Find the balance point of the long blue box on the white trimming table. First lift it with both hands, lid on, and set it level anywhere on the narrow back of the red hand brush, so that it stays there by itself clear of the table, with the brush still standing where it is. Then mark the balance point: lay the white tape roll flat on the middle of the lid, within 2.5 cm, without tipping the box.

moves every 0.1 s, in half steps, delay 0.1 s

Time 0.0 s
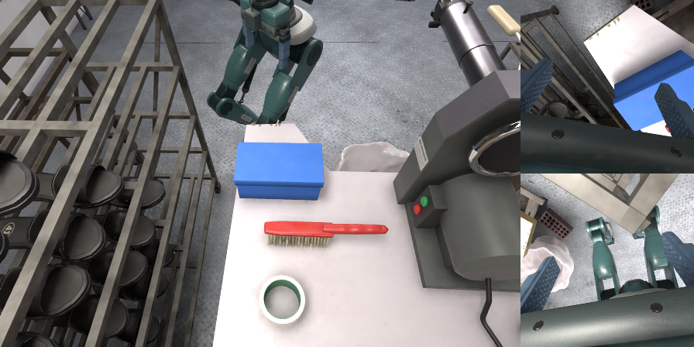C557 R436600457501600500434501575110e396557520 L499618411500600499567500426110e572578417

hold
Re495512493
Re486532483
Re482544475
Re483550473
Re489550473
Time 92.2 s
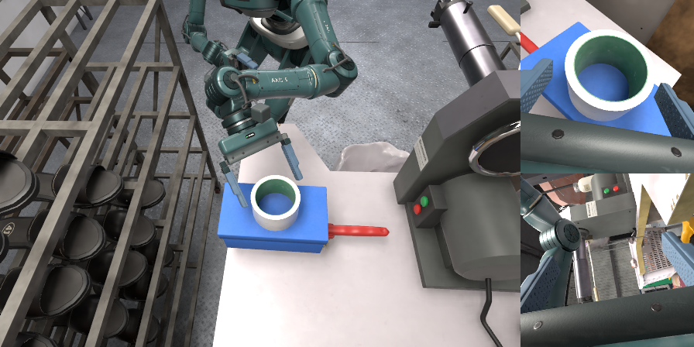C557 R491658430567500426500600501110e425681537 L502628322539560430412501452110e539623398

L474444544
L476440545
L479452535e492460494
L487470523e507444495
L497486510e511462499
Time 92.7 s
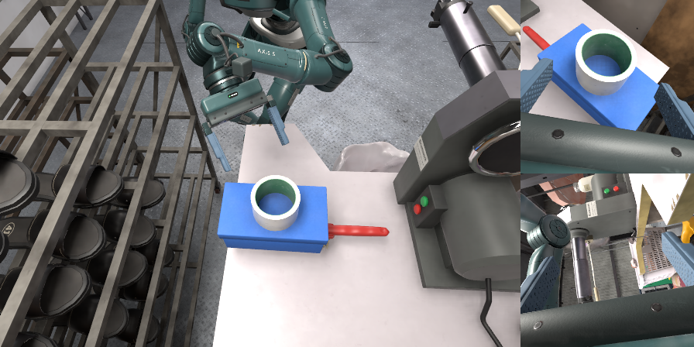C557 R491658430567500426501600500110e425681537 L495614333539560430412502452110e535617396

L500496503
hold
hold
hold
hold
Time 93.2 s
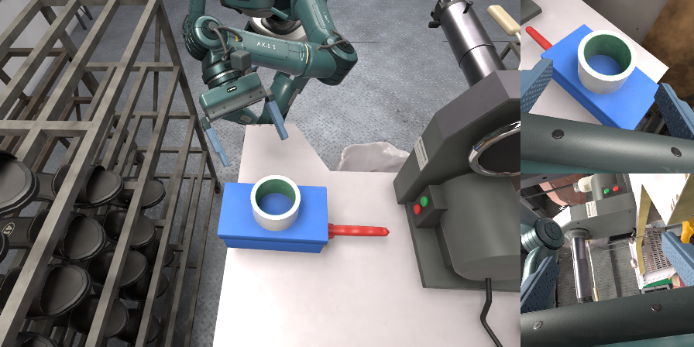C557 R491658430567500426500600501110e425681537 L495613334539560430412501452110e537612396

hold
hold
hold
hold
hold
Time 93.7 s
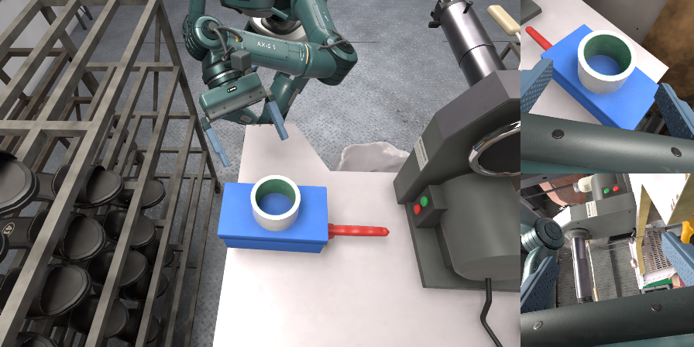C557 R491658430567500426500600501110e425681537 L495613334539560430412501452110e537612396

done
